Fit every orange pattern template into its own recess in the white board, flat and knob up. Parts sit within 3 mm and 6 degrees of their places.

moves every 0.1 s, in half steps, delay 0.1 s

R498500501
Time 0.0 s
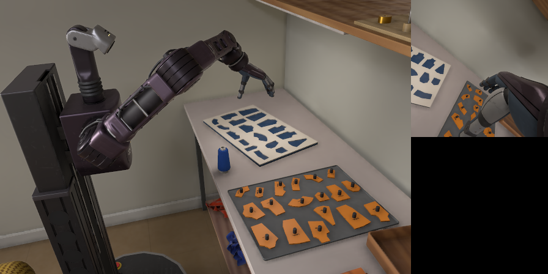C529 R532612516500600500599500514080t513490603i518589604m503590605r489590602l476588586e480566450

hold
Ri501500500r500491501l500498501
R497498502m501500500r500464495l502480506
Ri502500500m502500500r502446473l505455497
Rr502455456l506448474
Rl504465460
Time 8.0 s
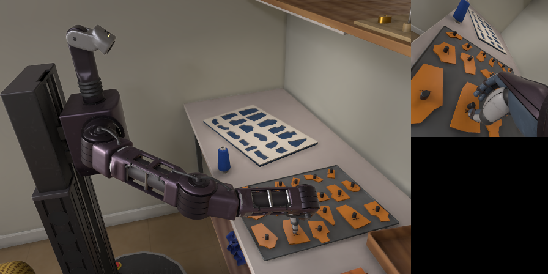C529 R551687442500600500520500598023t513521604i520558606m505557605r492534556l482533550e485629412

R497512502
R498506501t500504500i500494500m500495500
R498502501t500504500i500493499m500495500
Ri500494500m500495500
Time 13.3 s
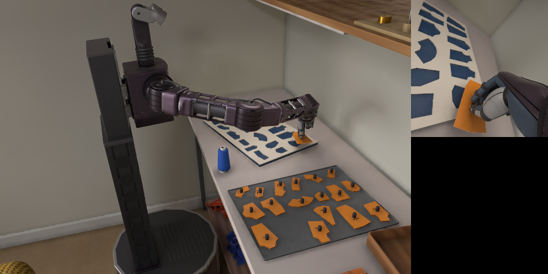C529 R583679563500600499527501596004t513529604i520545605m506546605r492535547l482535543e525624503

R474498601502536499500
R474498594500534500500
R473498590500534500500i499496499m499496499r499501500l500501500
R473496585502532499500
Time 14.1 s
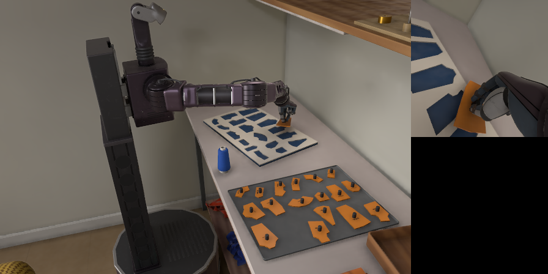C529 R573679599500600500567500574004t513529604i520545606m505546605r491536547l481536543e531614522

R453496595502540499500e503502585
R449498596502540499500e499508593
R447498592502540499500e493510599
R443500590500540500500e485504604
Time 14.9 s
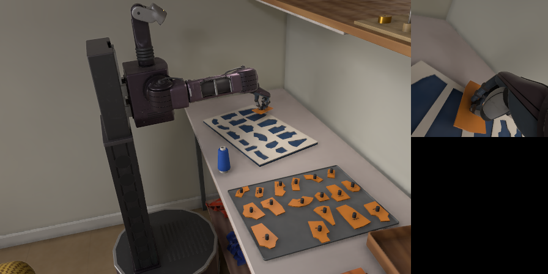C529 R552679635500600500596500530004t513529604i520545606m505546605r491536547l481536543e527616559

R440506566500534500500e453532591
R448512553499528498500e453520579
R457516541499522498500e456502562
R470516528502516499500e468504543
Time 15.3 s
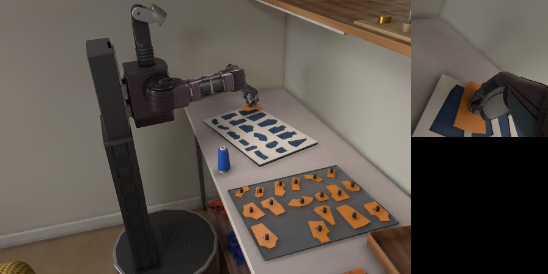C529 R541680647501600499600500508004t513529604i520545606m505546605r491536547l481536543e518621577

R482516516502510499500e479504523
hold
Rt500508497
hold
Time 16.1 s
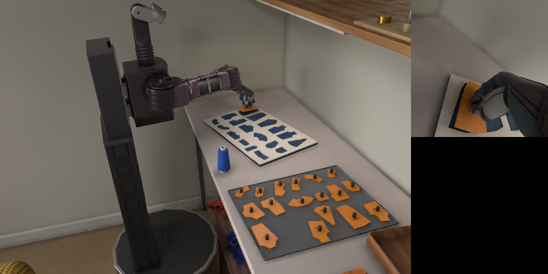C529 R538683650501600500600499502003t513530604i520545606m505546605r491536547l481536543e513622583

R498520501503496489500e499520498
R496518500e499522498
R497514499e499518498
R499512498
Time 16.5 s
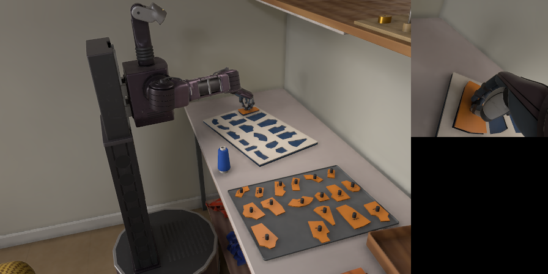C529 R538687650506600501600494504003t513530604i520545606m505546605r491536547l481536543e513625583

R500508500
hold
hold
hold
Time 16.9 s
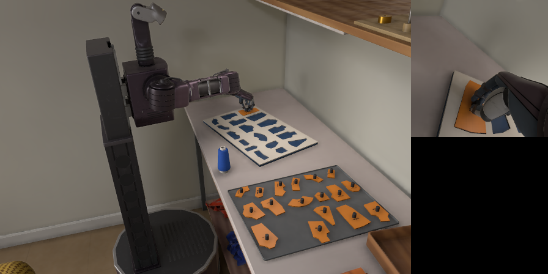C529 R538688650506600501600494504003t513530604i520545606m505546605r491536547l481536543e513626583

hold
hold
R498500497
Rt500507498i499495498
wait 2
Rt500506499i499497499m500497499
Rt500502500i500499500m500499500
Rt500499500i500501500m500501500
Rt500497500i500503500m500503500
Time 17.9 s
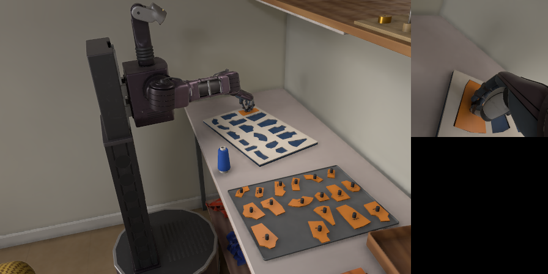C529 R538688650506600501600494504004t512529604i520545606m505546606r491536547l481536543e513626583

Rt500495500i500505500m500505500
Rt500490500i500515500m500512500r500498502l501498502
Rt500494500i500511500m500509500r500499502l500499502
Rt500497500i500507500r500498505l500499504
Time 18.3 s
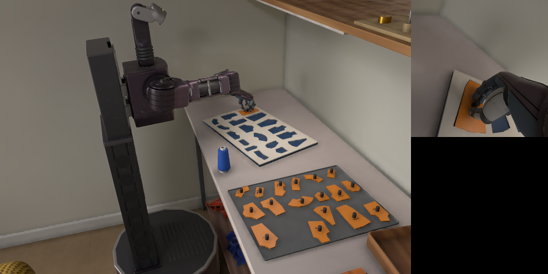C529 R538688650506600501600494504020t512522604i520554606m505554606r491535548l482534544e513626583

Rr500499503l500499502
Rm501500500l501498503
Rr500500502l501499503
Rl501500503
R498498501l500500502
R498496501r500500502
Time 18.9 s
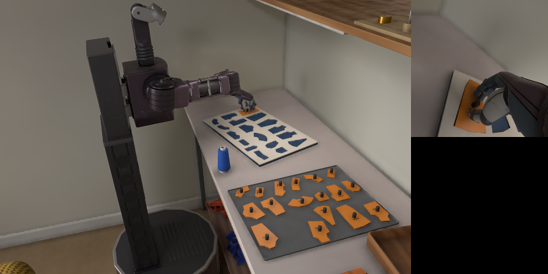C529 R538688650506600501600494504024t512521604i520558606m506558606r491534553l482533549e513626583

hold
R499492498
R498484497
R500470493500502500500e508468497
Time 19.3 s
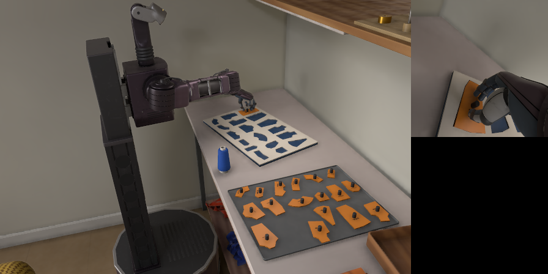C529 R538687650506600501600494504024t512521604i520558606m506558606r491534555l482533550e513626583

R502460485500504500500e512450493
R508468464500508500500e519444481
R513482442500512500500
R520494419498518501500
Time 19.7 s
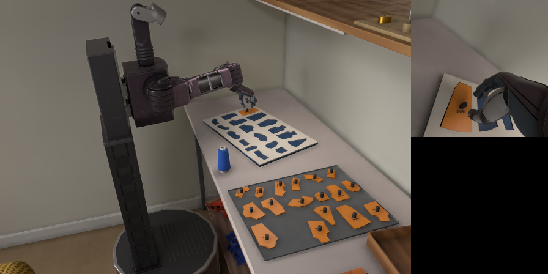C529 R539681645506600501600494500024t512521604i520558606m506558606r491534555l482533550e516618581

R524498403499522503500e533452444
R528498393499524503500e532448438
R527498389499524503500e528450435
R527498389498524501500e520444441
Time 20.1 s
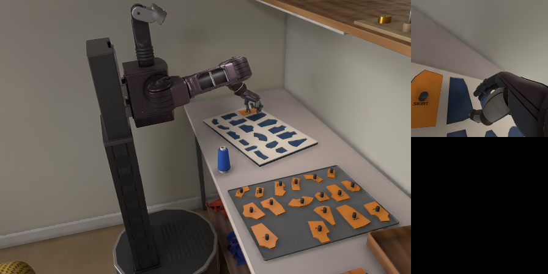C529 R544681626505600500599495486024t512521604i520558606m506558606r491534555l482533550e522610570

R527498389498526501500e513442442
R528498386498526501500e515458437
R528500386498526501500e517474426
R529500388498524501500
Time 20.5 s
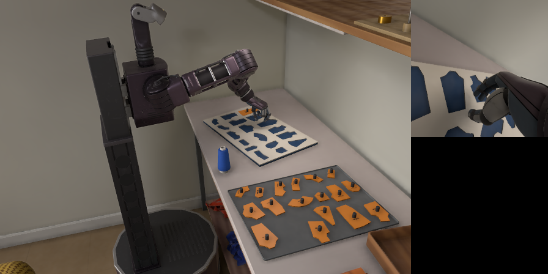C529 R550681604504600499595496469024t512521604i520558606m506558606r491534555l482533550e526600558

R527498389501524502500e510478425
R527498389501524502500e503472432
R527498389500526500500e500476432
R527500389498526501500e500488425
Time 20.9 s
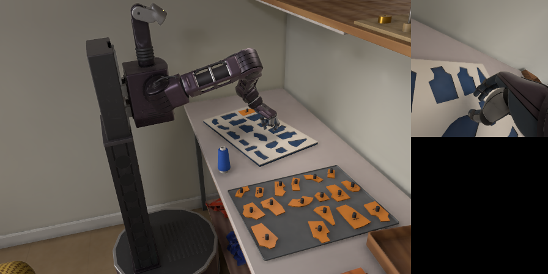C529 R556681581503600500589497454024t512521604i520558606m506558606r491534555l482533550e528595542

R527498389498526501500e500498417
R528498390498524501500e497506412
R527498389498524501500e492506411
R527500389500524500500e487504419
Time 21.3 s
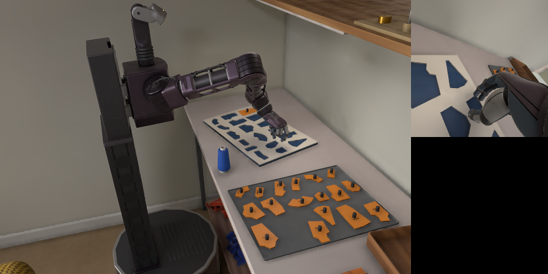C529 R562681559502600499580497439024t512521604i520558606m506558606r491534555l482533550e528594526

R527498389500526500500e483502423
R527498389500526500500e481504427
R527498389501526502500e478506431
R527500389501524502500e477512432
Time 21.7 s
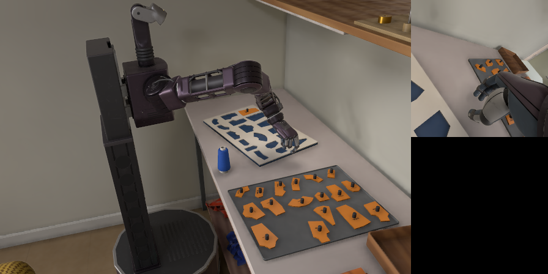C529 R567681537501600499568498427024t512521604i520558606m506558606r491534555l482533550e525595510

R527498389500524500500e475520433
R527498389500524500500e474532431
R527498389500526500500e472542433
R527498389500526500500e474540443
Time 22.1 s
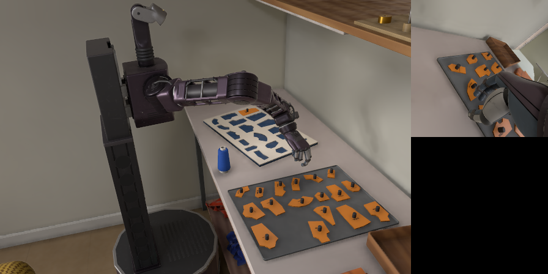C529 R573681515500600500555500416024t512521604i520558606m506558606r491534555l482533550e520598497

R527500389500524500500e477536455
R525500397500522500500e483530468
R523502405500522500500e484532475
R520504422499518498500
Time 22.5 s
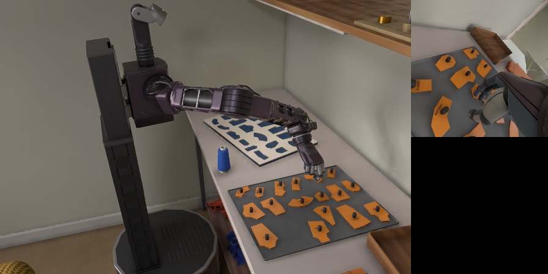C529 R578681493499600501540501408024t512521604i520558606m506558606r491534555l482533550e515606487

R515504437497514499500
R510506459497508499500
R504504476500506500500
R501502490
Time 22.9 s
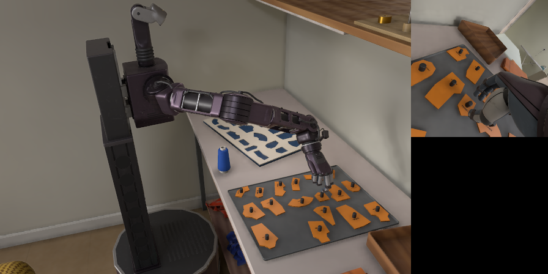C529 R581683482499600500532500405024t512521604i520558606m506558606r491534555l482533550e514610486

R499500498
R498500501499500498500
R499498503
hold
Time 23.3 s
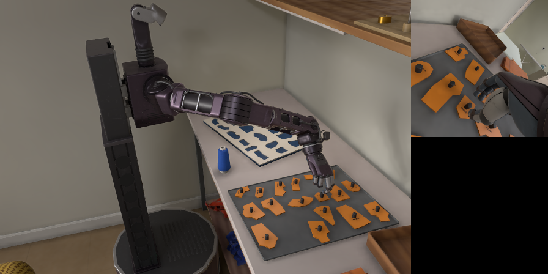C529 R582683481500600500531500405024t512521604i520558606m506558606r491534555l482533550e514610486

R498506501
R500522500
R500530500e504526502
R500528500
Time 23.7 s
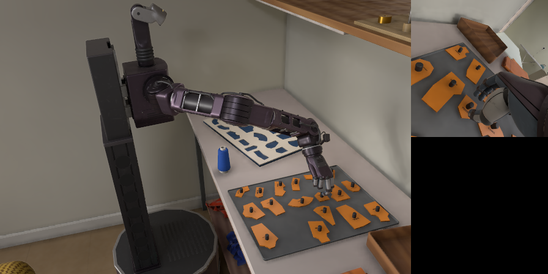C529 R582686481500600500531500405024t512521604i520558606m506558606r491534555l482533550e515611486

R497518499t500505500i500493500m500494500
R498510501
Ri499493499
R498502501t500504500i499493499m500494499
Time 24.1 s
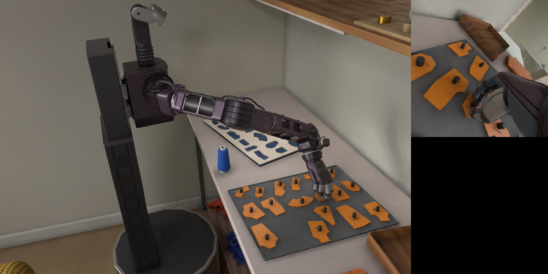C529 R582689481500600500531500405015t512525604i520552606m506553606r491534555l482533550e515615486

Rt500504500i500494500m500494500
R497500502t500504500
Rt500504500i500495500m500495500
Rt500501500
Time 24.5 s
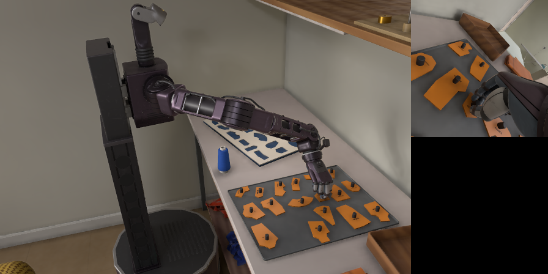C529 R582690481500600500531500405006t512528605i520547606m506547606r491534555l482533550e515615487

Rt501505498i499497498m499497498
Rt501510497i499496498m499496498r500500498l501501498
R498492501m499497498
R498482501t501510497r500500498
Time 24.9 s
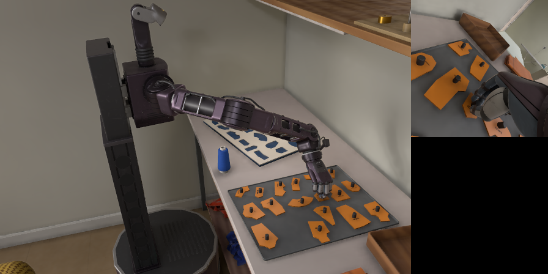C529 R582690481500600500531500405004t512529604i520545605m505545605r491534554l482533549e515615487

R498468504i499495498m500496498r500500498l501500498
R497454507500496500500r500500498
R495450515500490500500i498494498r500500498l500500498
R493458523499484498500
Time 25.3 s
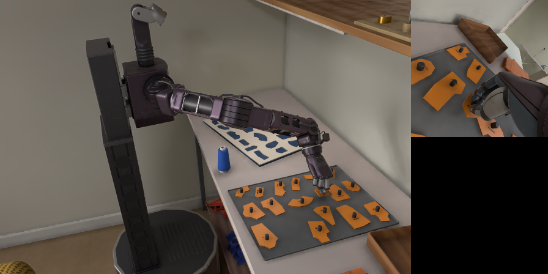C529 R582683481500600500533500406003t513530604i521545605m505546605r491534552l482533547e514613485

R489474535499476498500r500500498l500500498
R486488546500468500500
R484496554500464500500e488488489
R484500557500462500500r500501498l500501498
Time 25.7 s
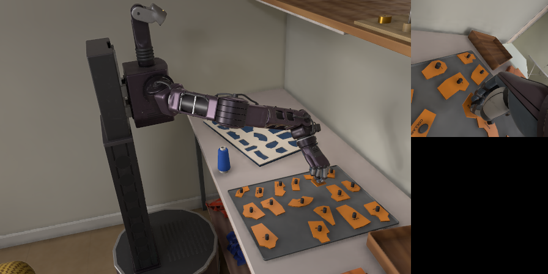C529 R580679489500600500549500413003t513529604i520545606m505546605r492534550l482533545e511610482

R482498558500460500500
R484498557500460500500
R484498557500460500500
R485500559500462500500r500501499l500501500
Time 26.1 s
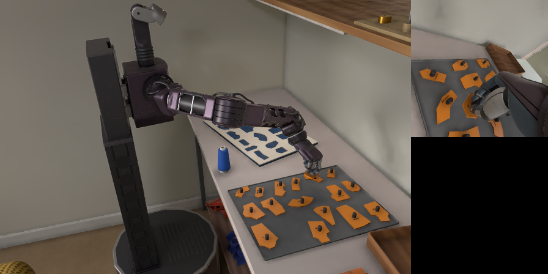C529 R577679500501600499570499429003t513529604i520545606m505546605r492535548l482534543e509609480

R483500560500460500500e492510491
R482500558500460500500
R482500558501460502500
R484498557501460502500e498512497
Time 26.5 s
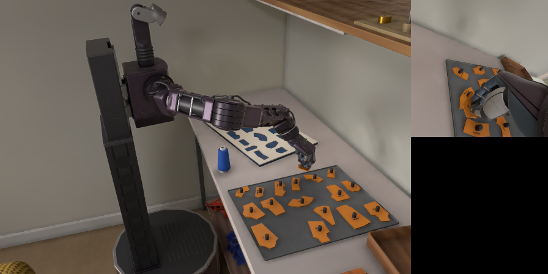C529 R574679511501600499587499451003t513529604i520545606m505546605r492536547l481535543e508610478

R484498557500460500500
R484498557500460500500
R485498559500460500500
R483498560500460500500
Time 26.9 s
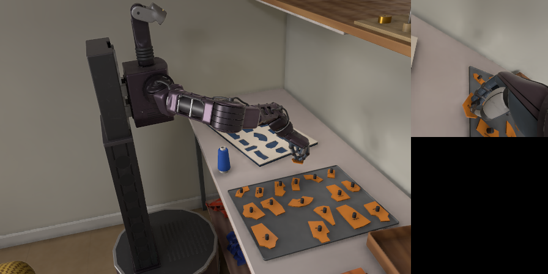C529 R571679522500600499597499476003t513529604i520545606m505546605r492536547l481535543e508611478

R482500558502462499500
R482500558502462499500
R484500557500460500500
R485498559500460500500t500508497r500501499
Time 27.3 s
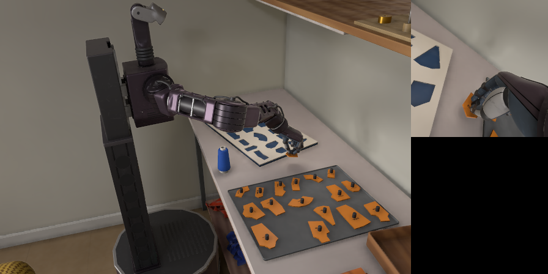C529 R568679534501600500600499502003t513529604i520545606m505546605r492536547l481535543e509611479

R485498559500460500500e514492515
R484498557500460500500e512490516
R483500556500462500500e513490518
R483502553500464500500
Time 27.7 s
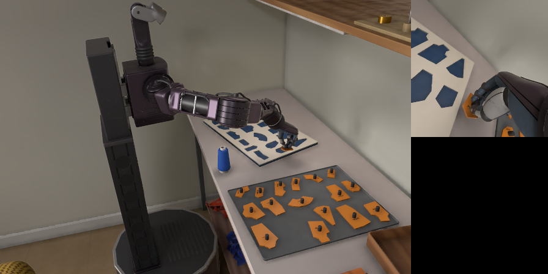C529 R565679545501600499596499529003t512529604i520545605m505546605r492536547l481535543e512610482

R486506546502468499500
R488514538502474499500
R492518529500480500500
R494518520501488502500
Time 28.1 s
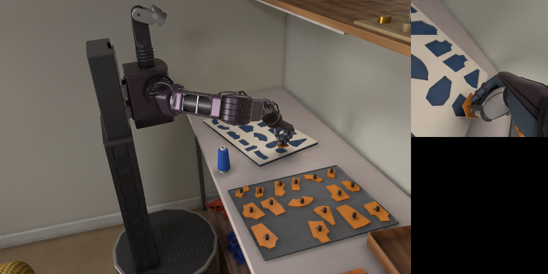C529 R563681553501600500588499548003t512529604i520545605m505546605r492536547l481535543e514610486

R497514511500494500500
R498506504500498500500
hold
hold
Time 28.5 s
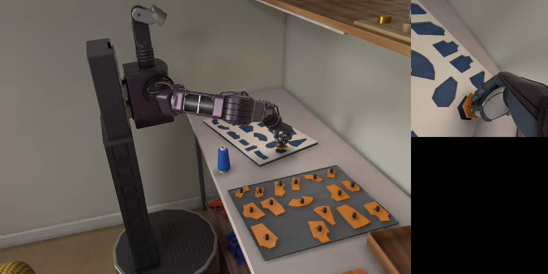C529 R562683555501600500586499552003t512529604i520545605m505546605r492536547l481535543e516611487

hold
R498508501502502499500
R499518503
R499522503502502499500
R498518501
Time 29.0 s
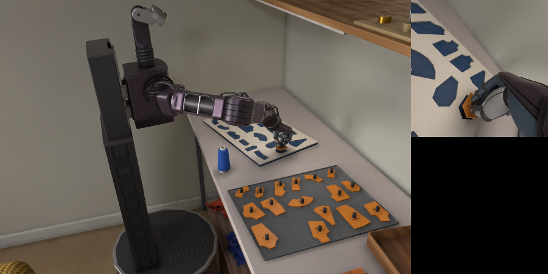C529 R562685555501600501586498551003t512529604i520545605m505546605r492536547l481535543e516612487

R498512501
R498510501
R498506501
hold
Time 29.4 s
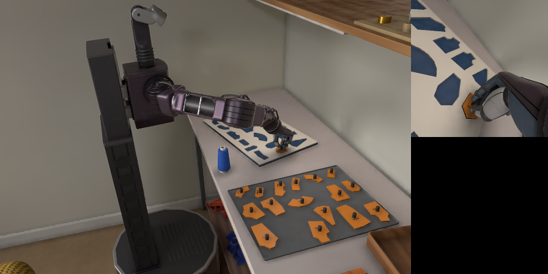C529 R562688555501600501586498551003t512529604i520545605m505546605r492536547l481535543e516614488

hold
hold
Rt500504499i499497499m500498499
Rt499500500i500499500m500499500
Rt500498500i500502500m500502500
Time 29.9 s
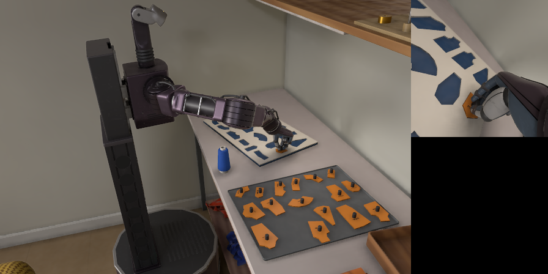C529 R562688555501600501586498551004t512529604i520545606m505546605r492536547l481535543e516614488

Rt500496500i500504500m500505500
Rt501491500i501512500m500512500r500500501l500500501
Rt501492500i501515499m500513499r500497503l501498504
Rt501497500i500509500m500508500r500499504l500499503
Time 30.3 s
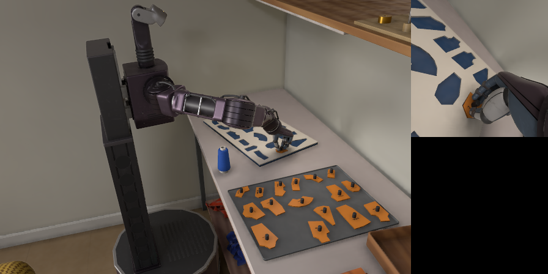C529 R562688555501600501586498551017t512523604i520552606m505553605r492536547l481535543e516614488

Ri499503500m500502500r500498506l501498505
hold
R498498501r500499504
Rl500500501
